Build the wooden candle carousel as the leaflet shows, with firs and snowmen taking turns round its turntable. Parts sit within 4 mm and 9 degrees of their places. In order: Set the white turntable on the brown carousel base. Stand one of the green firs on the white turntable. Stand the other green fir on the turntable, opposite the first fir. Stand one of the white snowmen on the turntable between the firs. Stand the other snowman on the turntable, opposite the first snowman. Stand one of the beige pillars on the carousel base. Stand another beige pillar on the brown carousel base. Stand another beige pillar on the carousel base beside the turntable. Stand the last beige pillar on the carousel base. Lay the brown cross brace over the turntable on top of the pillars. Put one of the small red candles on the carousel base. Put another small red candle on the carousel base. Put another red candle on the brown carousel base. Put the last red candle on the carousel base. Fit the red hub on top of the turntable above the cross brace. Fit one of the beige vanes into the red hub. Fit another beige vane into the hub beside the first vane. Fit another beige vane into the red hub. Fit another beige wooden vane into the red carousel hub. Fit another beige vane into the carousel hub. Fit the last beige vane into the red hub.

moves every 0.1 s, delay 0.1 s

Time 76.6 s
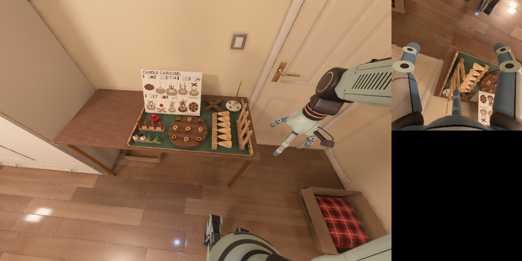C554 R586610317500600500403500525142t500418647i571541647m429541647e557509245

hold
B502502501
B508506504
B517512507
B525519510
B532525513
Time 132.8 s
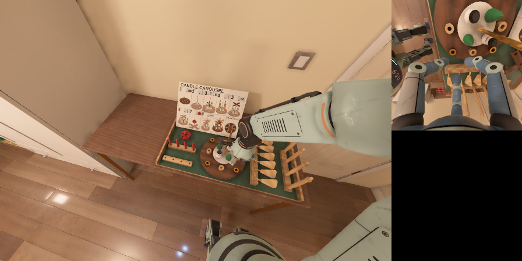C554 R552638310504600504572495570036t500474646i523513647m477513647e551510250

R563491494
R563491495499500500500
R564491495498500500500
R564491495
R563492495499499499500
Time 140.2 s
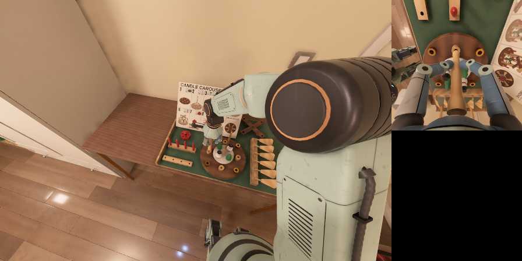C554 R516648338501600500569499572013t500485646i512507646m487507646e536526277

R500502500
R500503500
R500504500
R500504500
R500504500
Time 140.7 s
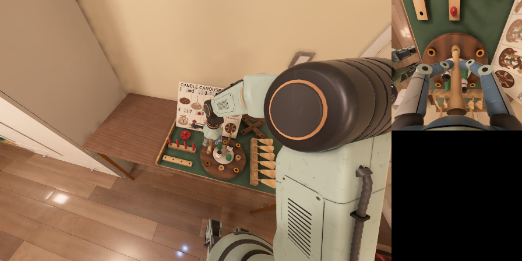C554 R516649338501600500569499572013t500484646i511507647m486507647e536527277

R500503500i489493493m512493493
R500503500
R500504500
hold
hold
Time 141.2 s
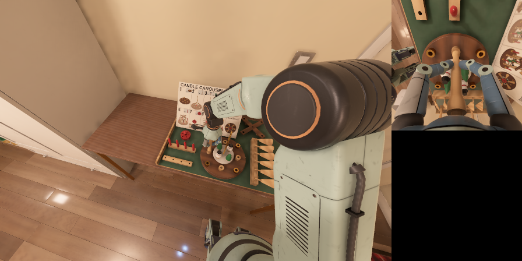C554 R516651338501600500569499572013t500484646i511507646m487507646e536528278

hold
hold
R500503500
R501505500
R501506499501501501500
R501506499t500507497i492495496m509495496
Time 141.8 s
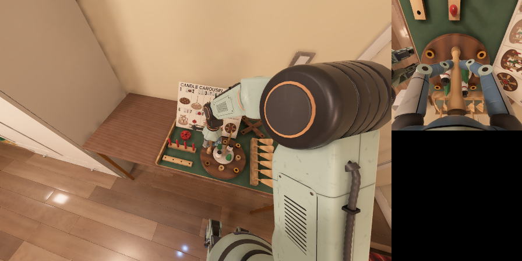C554 R517653338501600500569499572013t500484646i512507646m487507646e536528279

Rt500503499i497498499m503498499
Rt500499500i501501500m499501500
Rt500497500i503502500m497502500
Rt500495500i504503500m496502500
Rt500490500i510506500m492505500
Rt500493500i508505500m494504500
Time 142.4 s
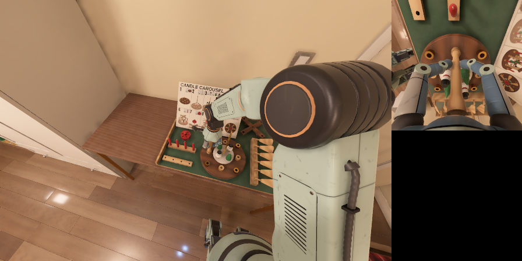C554 R517654337500600501570499572020t500481646i514508647m484508647e536529279

Rt500497500i505503500
Ri502501500
hold
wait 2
R500494500
R500486500
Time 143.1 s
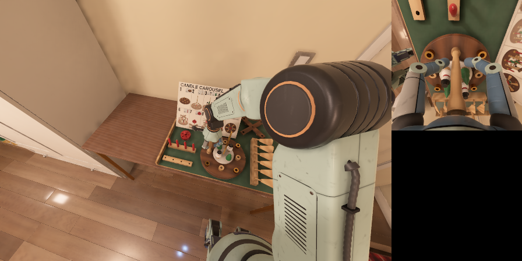C554 R517653337500600501570499572034t500475646i522513647m478512647e536528279

R500476500
R500468500
R500464500
R500463500t500499500i501500500
R503462502499498500500
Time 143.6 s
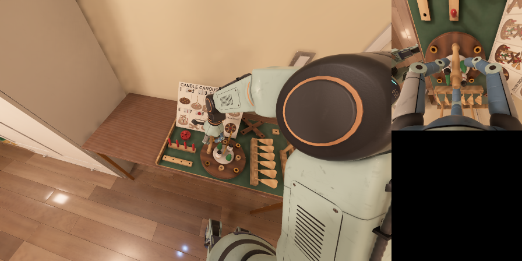C554 R517638337500600502570499572034t500475646i522513647m478512647e538521270

R508459503499495500500
R521458505500491500500t500499500
R536458507500488499500
R549467504499489499500
R556477499499492500500
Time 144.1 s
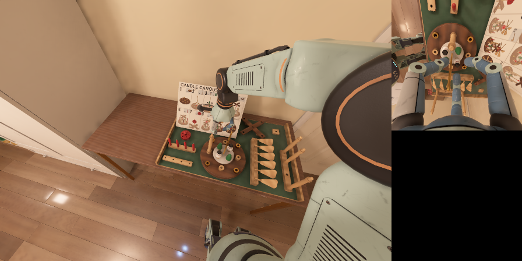C554 R528615340500600501558499581035t500474646i523513647m478512647e545515261

R560488495500494500500
R561497491500495499500
R561504488499496499500
R558508488499497499500
R548510490499497499500
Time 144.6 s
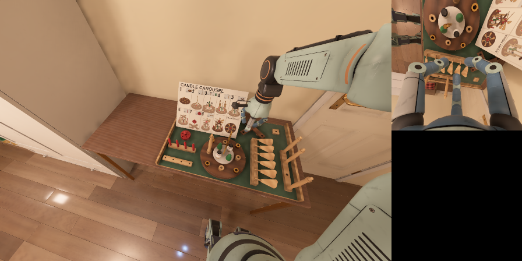C554 R561612335499600501550500587035t500474646i523513647m478512647e554513256

R540510491500497499500
R537509491500498499500
R539509490
R547512489499498499500
R556515487
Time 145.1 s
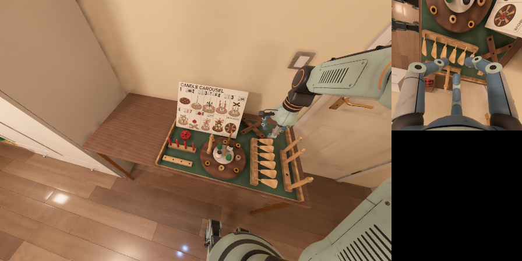C554 R584617330499600500546500589035t500474646i523513647m478512647e561514257

R560516486500498499500
R558515486500498499500
R556516486500498499500
R552517487500498499500
R540515491500498499500
